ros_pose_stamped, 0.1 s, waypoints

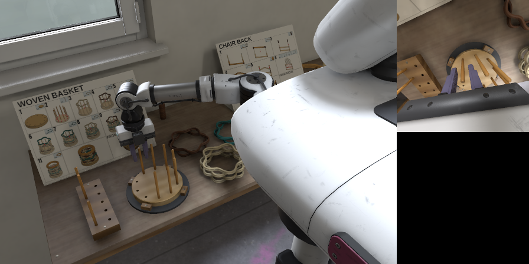R 784 188 109, 0 0 -100, -10 -100 0, 26. Base. Camera -59 389 813, 72 -36 -59, -47 -88 -5
pose: {position: {x: 0.7842, y: 0.1879, z: 0.1094}, orientation: {x: 0.999, y: -0.049, z: -0.002, w: 0.001}}
gripper: {position: 0.0261}
base: {forward: 0.0000, left: 0.0000, turn_left: 0.000}

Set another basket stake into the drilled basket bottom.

pose: {position: {x: 0.7841, y: 0.1878, z: 0.1108}, orientation: {x: 0.999, y: -0.050, z: -0.002, w: 0.002}}
